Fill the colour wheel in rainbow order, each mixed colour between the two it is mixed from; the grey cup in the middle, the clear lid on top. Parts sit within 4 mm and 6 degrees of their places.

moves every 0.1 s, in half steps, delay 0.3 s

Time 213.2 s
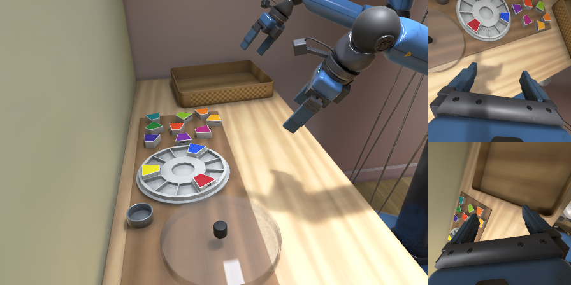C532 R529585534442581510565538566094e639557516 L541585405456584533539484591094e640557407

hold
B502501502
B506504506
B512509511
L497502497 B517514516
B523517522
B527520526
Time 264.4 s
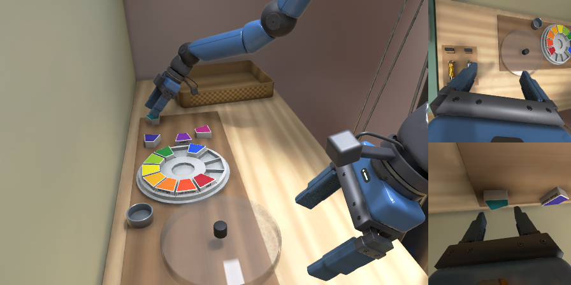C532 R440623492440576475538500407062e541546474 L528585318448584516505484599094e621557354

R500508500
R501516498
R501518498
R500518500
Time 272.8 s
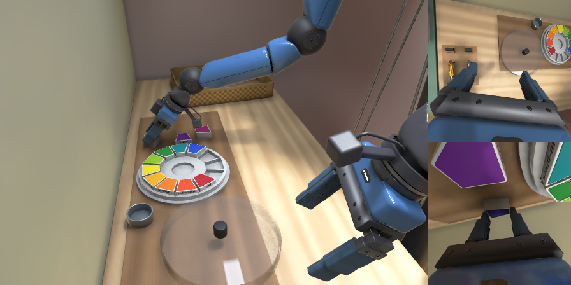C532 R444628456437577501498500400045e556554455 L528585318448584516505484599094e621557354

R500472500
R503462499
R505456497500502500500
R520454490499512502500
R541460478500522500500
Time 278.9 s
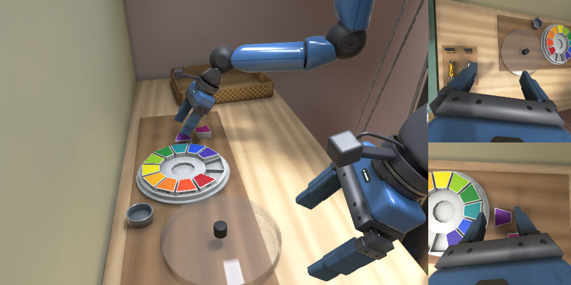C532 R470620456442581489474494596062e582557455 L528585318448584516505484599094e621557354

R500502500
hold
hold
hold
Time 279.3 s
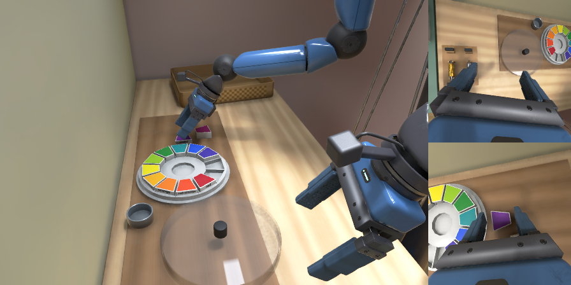C532 R469623457439579489483501599062e582557455 L528585318448584516505484599094e621557354

R501508498
R501514498
R500518500
R499518502
R500514500
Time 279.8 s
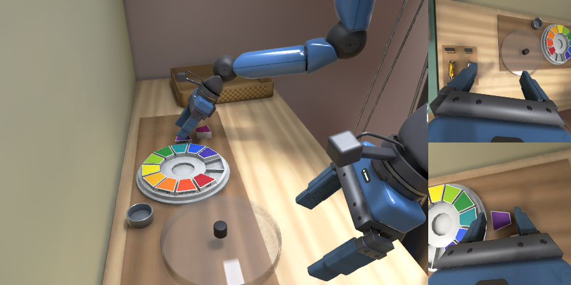C532 R469624457439579489483500599062e581557455 L528585318448584516505484599094e621557354

R500506500500498500479
hold
R500500500
R500500500
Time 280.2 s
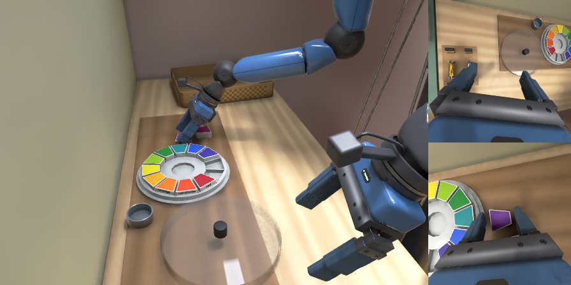C532 R469628457439579489482500598062e580557455 L528585318448584516505484599094e621557354

hold
hold
R500498500
R500486500500500500495
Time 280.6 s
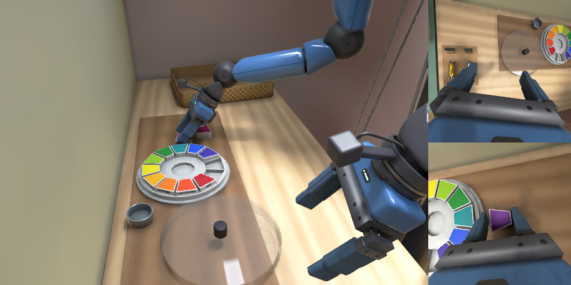C532 R469628457439579489482500598045e580557455 L528585318448584516505484599094e621557354

R500472500
R500462500
R503456497500498500500
R508454488500486500500
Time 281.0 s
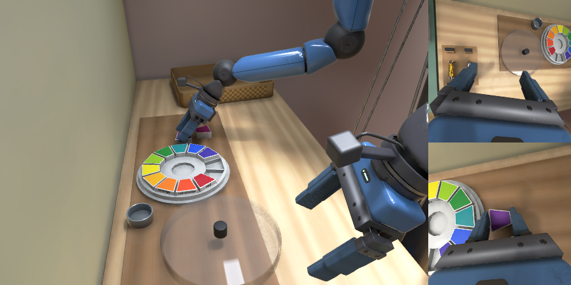C532 R469625457439579489482500598045e581557455 L528585318448584516505484599094e621557354

R516460476500472500500
R525474462500456500500
R534488448500440500500
R538496441500432500500
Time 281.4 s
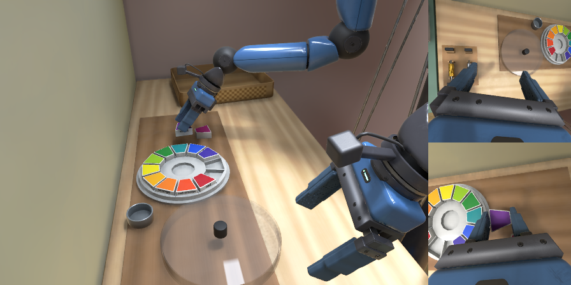C532 R471615454441579482471500596045e584557454 L528585318448584516505484599094e621557354

R541498438500430500500
R543500438498428499500
R543500440498428499500
R543500440498428499500
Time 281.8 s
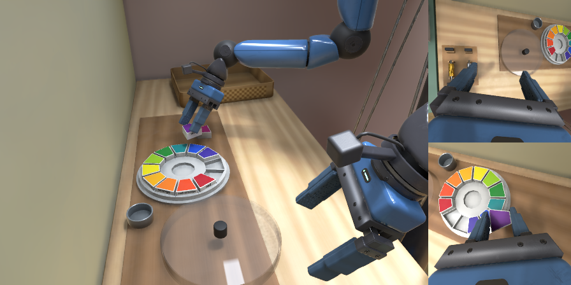C532 R479614441456579457430499571045e583557454 L528585318448584516505484599094e621557354

R543502440500428500500
R544510443500430500500
R540514448501434498500
R530516459501448498500
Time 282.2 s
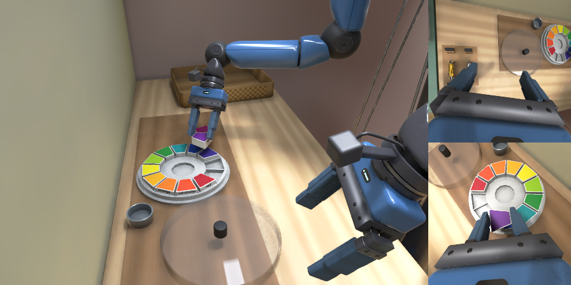C532 R488614428485579440403499524045e576557455 L528585318448584516505484599094e621557354

R521516473498464499500
R513514487498482499500
R504508495500494500500
R501504498
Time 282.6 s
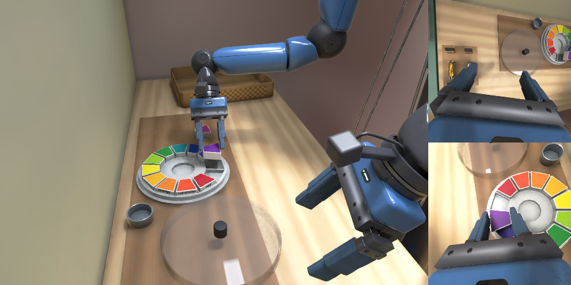C532 R495618419510578439401500484045e568556455 L528585318448584516505484599094e621557354

R500502500
hold
hold
hold
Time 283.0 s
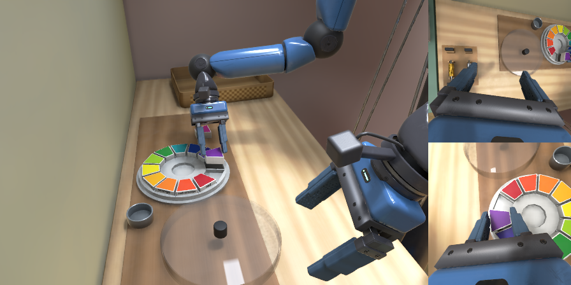C532 R496619418512578439402500481045e567556455 L528585318448584516505484599094e621557354

R499504502
R499510502
R500514500
R500518500
R500520500
